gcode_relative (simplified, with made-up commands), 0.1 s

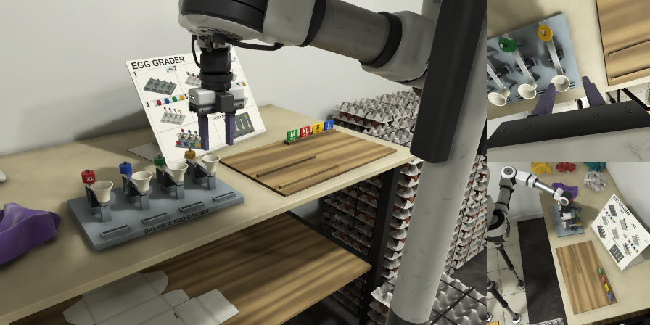R 610 239 128, 0 0 -100, 16 -99 0, 51. Base. Camera -153 518 423, 84 -38 -39, -41 -91 1

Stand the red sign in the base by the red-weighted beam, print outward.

G91 G1 X8.0 Y-13.8 Z1.0 A0.1 B0.0 C-4.2 S21.1
